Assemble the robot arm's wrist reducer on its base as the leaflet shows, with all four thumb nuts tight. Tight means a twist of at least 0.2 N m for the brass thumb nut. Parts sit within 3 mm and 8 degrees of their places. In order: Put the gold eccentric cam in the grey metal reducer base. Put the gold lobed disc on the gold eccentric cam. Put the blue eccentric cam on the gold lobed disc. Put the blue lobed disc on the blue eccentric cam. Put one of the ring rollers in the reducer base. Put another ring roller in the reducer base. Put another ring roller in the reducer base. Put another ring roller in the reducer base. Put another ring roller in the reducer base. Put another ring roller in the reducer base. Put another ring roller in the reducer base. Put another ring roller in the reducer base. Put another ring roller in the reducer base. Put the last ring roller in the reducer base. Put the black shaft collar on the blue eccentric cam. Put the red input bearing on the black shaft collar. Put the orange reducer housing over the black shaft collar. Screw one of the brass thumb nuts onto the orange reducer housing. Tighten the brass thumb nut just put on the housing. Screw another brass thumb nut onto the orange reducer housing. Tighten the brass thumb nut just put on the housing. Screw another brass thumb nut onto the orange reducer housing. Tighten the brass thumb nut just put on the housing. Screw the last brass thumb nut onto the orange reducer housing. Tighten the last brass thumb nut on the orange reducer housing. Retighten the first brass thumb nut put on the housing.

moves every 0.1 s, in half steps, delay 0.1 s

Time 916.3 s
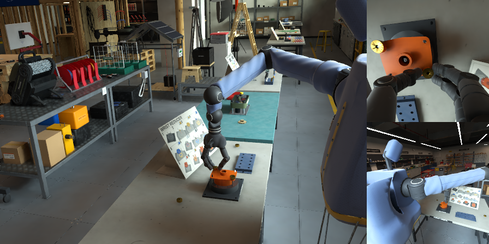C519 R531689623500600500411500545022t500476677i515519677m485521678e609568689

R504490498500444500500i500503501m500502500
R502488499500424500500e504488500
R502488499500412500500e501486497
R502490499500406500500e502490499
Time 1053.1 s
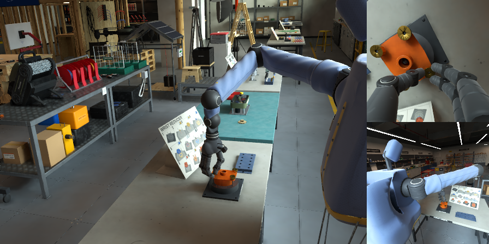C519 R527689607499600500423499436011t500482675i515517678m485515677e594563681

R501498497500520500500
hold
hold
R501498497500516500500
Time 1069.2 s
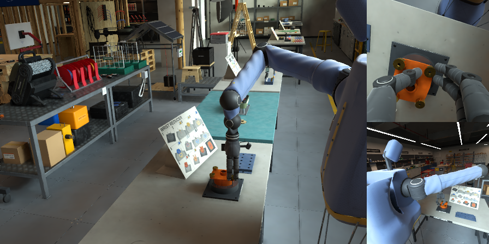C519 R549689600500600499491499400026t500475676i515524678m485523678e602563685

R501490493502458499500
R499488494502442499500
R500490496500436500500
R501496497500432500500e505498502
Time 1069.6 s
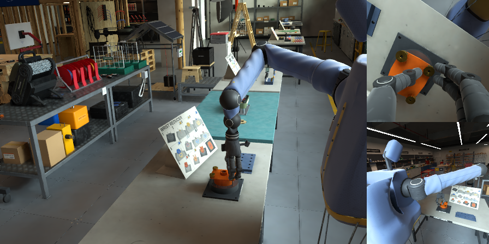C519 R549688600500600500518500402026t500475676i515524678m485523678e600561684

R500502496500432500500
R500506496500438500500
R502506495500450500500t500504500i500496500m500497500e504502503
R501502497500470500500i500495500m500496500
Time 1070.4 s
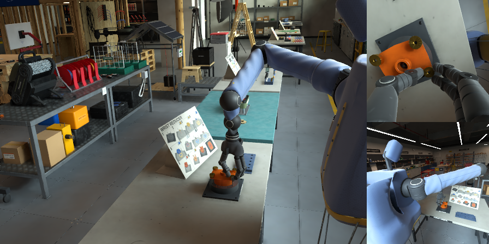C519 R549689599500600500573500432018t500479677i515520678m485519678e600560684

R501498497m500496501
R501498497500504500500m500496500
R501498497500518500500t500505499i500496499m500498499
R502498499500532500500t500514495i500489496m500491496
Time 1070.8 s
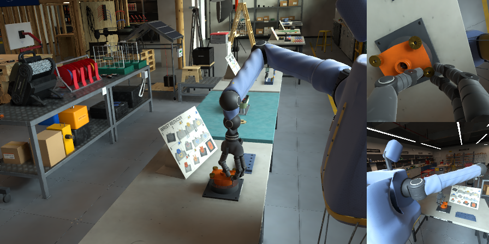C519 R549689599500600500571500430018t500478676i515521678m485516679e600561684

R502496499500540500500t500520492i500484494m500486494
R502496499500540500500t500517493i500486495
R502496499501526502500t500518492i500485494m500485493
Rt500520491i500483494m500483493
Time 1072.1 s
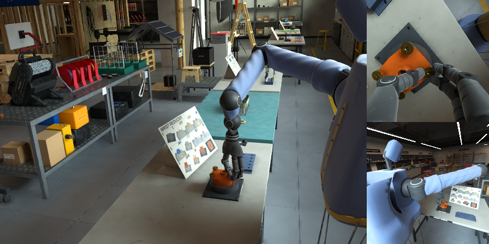C519 R549689600500600500549500413012t500482676i515519678m485515677e601562685

R504496498500518500500
hold
hold
R502494499500514500500
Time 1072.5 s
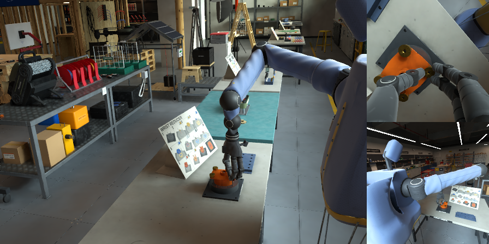C519 R549689600500600500539500408012t500482676i515518678m485515677e601562685

R502494499500522500500
R504496498500518500500
hold
hold
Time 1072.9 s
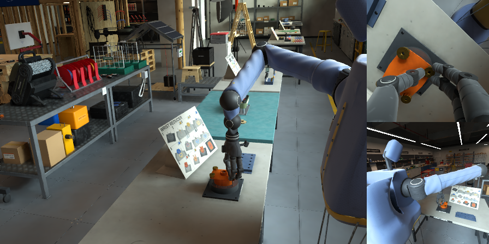C519 R549689600500600500531500405012t500482676i515519678m485515678e601562685

R502496499500514500500
R504496498500522500500
R504496498500518500500
hold
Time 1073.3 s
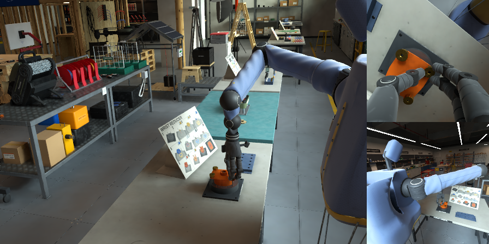C519 R549689600500600500522500402012t500482676i515518678m485515678e601562685

hold
R502496499502514499500
R504496498502524499500e504498503
R504496498500518500500
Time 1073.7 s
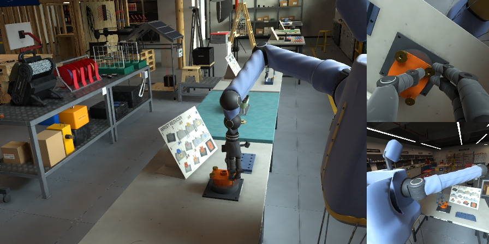C519 R549689600500600500516500401013t500482676i515519678m485516678e601562685

hold
hold
R502496499500514500500
R504496498500524500500
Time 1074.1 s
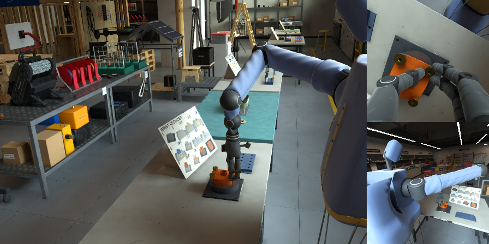C519 R549689600500600500509500400013t500482676i515519678m485516678e601562685

R504496498500520500500
hold
hold
R503496496500514500500
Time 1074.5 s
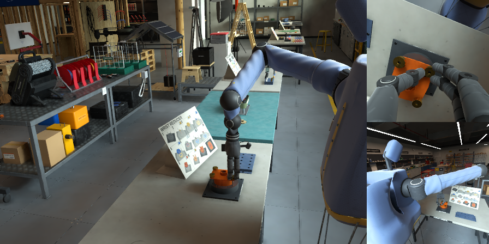C519 R549689600500600500499500400013t500482676i515519678m485516678e601562685

R504496498500524500500
R504496498500518500500
Ri500476490m500489495
hold
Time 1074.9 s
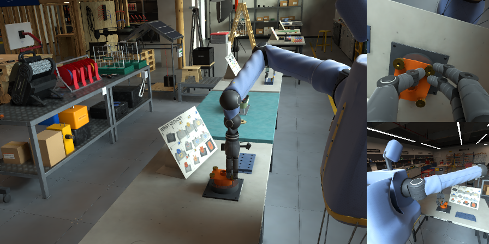C519 R549688600499600500488500401009t500482676i515520678m485509675e601563685

R507498496499502498500
Rm500491497
hold
Rt500518492i500482493m500493498
Rt500506498i500494498m500498499
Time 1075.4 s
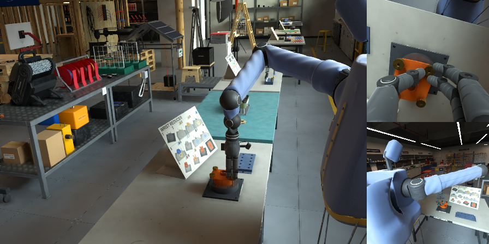C519 R549688600499600500488500401009t500482676i515520678m485509675e602563685

Rt500499500i500501500m500501500
Rt500498500i500502500m500502500
R505500497t500497500i500503500m500503500
R505500497t500497500i500504500m500504500
Rt500497500m500504500
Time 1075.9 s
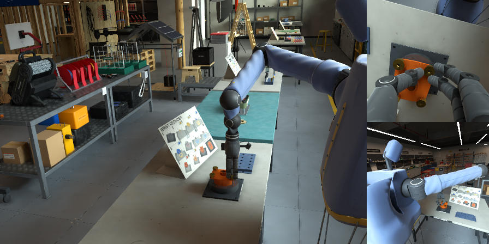C519 R549688600500600500487500401014t500480676i515522679m485511675e602563685

Rt500499500i500501500m500504501
Rm500504501
hold
hold
Rm500503501
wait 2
R503496496500478500500e505494502
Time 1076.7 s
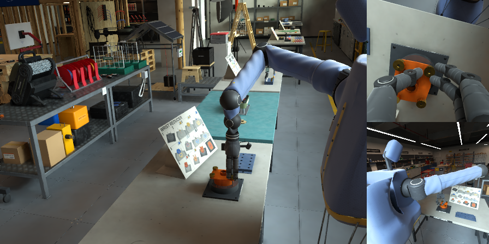C519 R549688600500600500487499401020t500477676i515525679m485515675e602563685

R503492496500458500500m500501501
R503490496502442499500
R500490496502432499500m500499500
R498496496500430500500e503496501
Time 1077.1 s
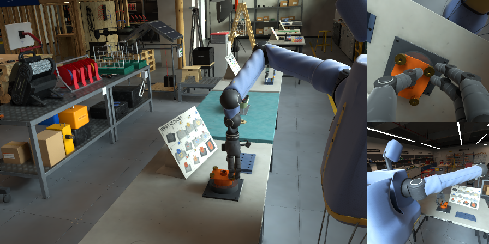C519 R549687600500600500514500401021t500477676i515525679m485517676e601561685

R500502496500432500500t500499500m500502500
R500506496500438500500m500505501
R500506496500450500500t500503500i500494499m500501502
R501502497501470502500m500504502
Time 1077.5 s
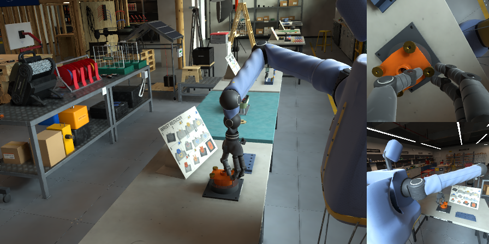C519 R549688600500600500560499420022t500477676i515525679m485518676e600561684

R501500497501486502500t500504500i500494499m500503501
Rt500499500i500499500m500501500
Rt500509497i500493498m500492498
Rt500517493i500487495m500485495
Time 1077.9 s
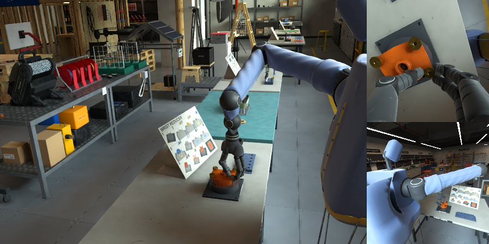C519 R549689600500600500571500430020t500479676i515521678m485522678e600562684

Rt500512495i500490496m500490497
Rt500512495i500489496m500491497
R503496496t500515494i500487495m500489496
Rt500516493i500486495e505496502
Rt500517493m500488496
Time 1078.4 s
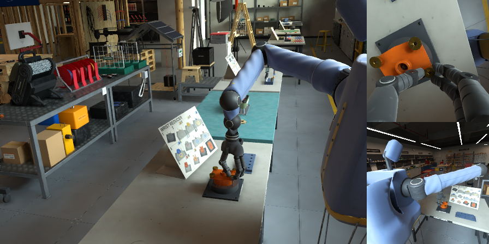C519 R549689600500600500571500430015t500481676i515520678m485518677e600562684

Rt500520491i500484494m500486495
R503496496t500522490i500482493m500484494
Rt500524488i500481492m500483493
Rm500484493
R503496496500510500500
R503496496500526500500
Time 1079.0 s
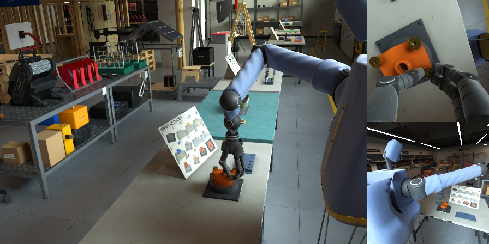C519 R549689600500600500571500430014t500481675i515519677m485516677e600561684

R503496496500538500500
R504496498500544500500
R505496497500534500500t500523489m500487495
R505498497499516498500
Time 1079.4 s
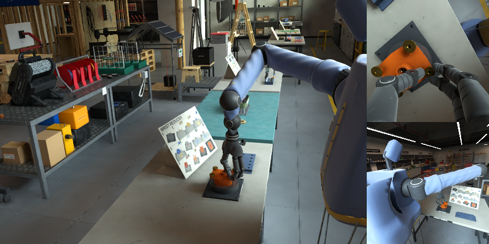C519 R549689600499600500552500415012t500482675i515519677m485514676e600562684

R504498496499506498500
hold
hold
R503498496500512500500e502498499
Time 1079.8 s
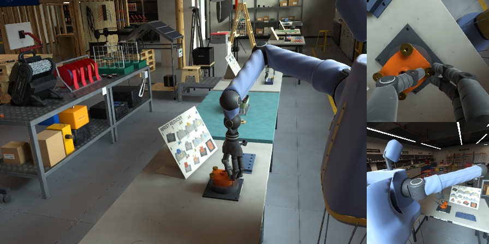C519 R549689600500600500546500411012t500482675i515518677m485514676e601562685

R503498496500522500500
R503498496500516500500
R503500496
hold
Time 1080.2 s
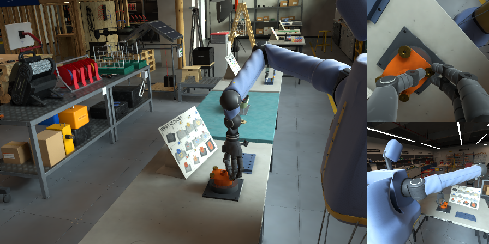C519 R549688600499600500537500407011t500483674i515517677m485515677e601561685

hold
Rt500510496i500491497m500492497
Rt500499500i500499500m500499500
Rt500495502i500502500m500502500
Rt500491503i500505501m500505501
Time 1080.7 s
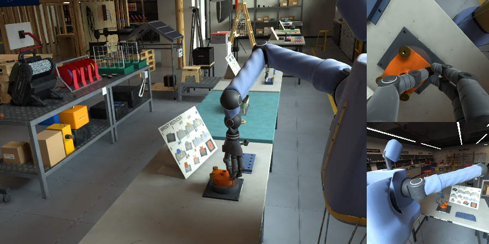C519 R549688600499600500536500407002t500490671i515516676m485514676e601561685

Rt500491503
Ri500503500m500503500
Rt500489504
Rt500488505
Rt500486506
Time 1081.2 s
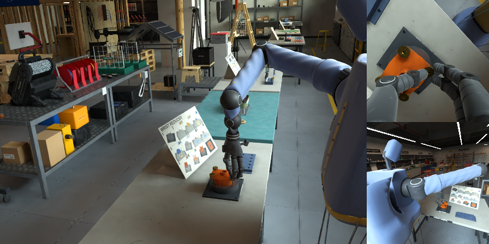C519 R549688600500600500536500407009t500488670i515520677m485519677e601561684

Rt500485506
Rt500484506
Rt500484506
Rt500497502m500503501
Rt500505499i500501500
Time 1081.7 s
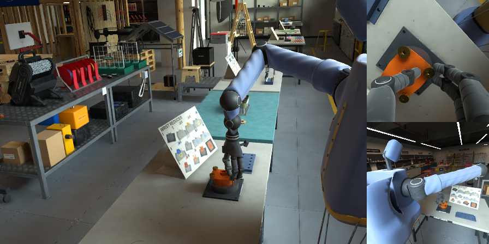C519 R549689600500600500536500407026t500472677i515521677m485519677e601562685

R502494495500496500500t500507498
R503494496500478500500
R501494497500458500500t500501500i500502501m500502500
R501498497500448500500t500498501
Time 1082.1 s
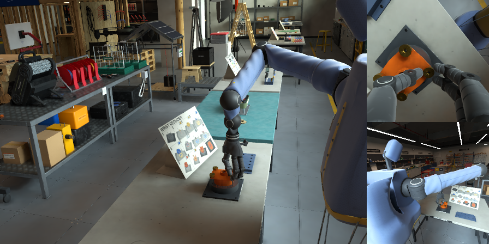C519 R549688600500600499546500411021t500478675i515521677m485522678e601561685

R501502497500450500500t500501501i500498501m500497500e502498499
R501502497500468500500t500503501i500496501
R501498497500486500500
Rt500499500i500495500m500496500
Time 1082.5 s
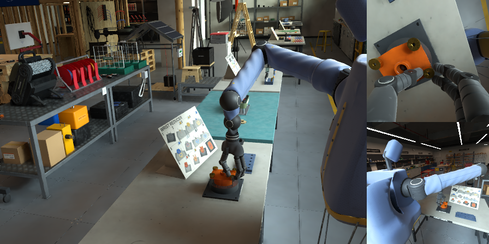C519 R549689600500600499570499429020t500478677i515520678m485520678e600561684

R501498497i500499500
Rt500506498i500496498m500498499
Rt500517494i500488495m500491496
R501498497501504502500t500525489i500481492m500483493
R501496497501518502500t500526488i500479491m500481492
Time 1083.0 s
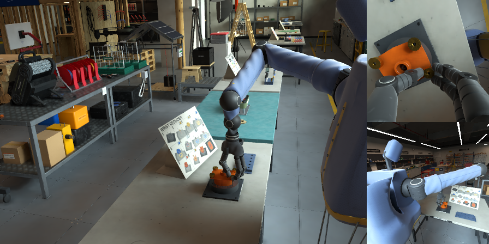C519 R549689600500600499571499429016t500479676i515518678m485518677e600561684

R501496497500532500500
R501496497500540500500
R501496497500540500500
R503496496500526500500
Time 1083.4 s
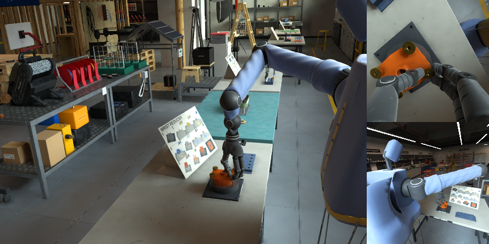C519 R549689600500600499556499417014t500481676i515517677m485518677e601562685

R500496496500510500500
hold
hold
R500496496500512500500
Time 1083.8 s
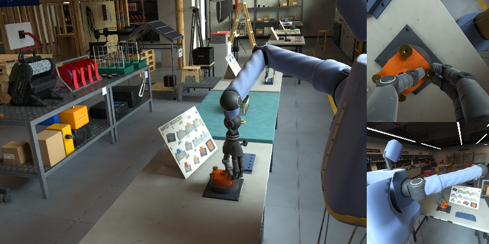C519 R550689600500600499545499411012t500482675i515516677m485518677e601562685

R500496496500522500500i500483493m500481492e506498504
R500496496500516500500
hold
hold
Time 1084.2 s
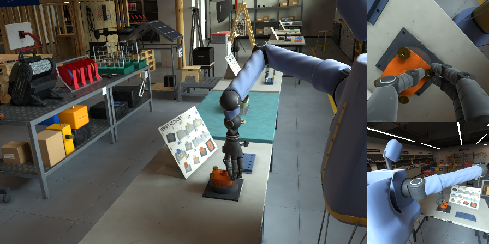C519 R550689600500600499536499407012t500482675i515515677m485518677e601562685

Rt500518492i500488495m500485494
Rt500506498i500496499m500495499
Rt500499500i500501500m500501500
Rt500498500i500502500m500502500
Rt500497500i500503500m500503500
Rm500503500
Ri500502500m500502500
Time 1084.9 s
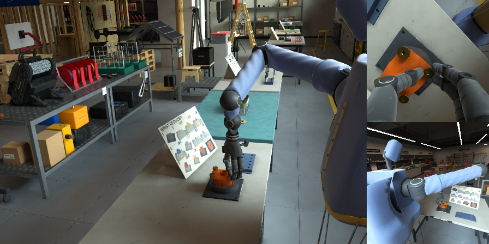C519 R549689600500600499536499407017t500479676i515518678m485519677e601562685

Ri500501499
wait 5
R500498500
Ri500501501
Ri500502501
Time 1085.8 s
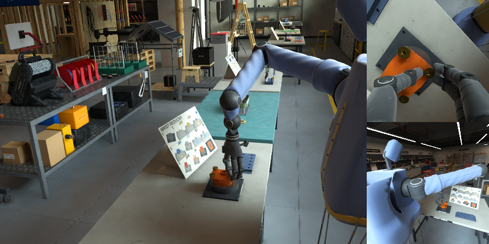C519 R549689600500600499536499407021t500477676i515520677m485522677e601562685

hold
Ri500501500
R503498496501496502500
R502494495501474502500t500499500i500501500m500501500
R500490496502446499500t500498500i500501500
R500488496502424499500i500502500m500502500e503490501
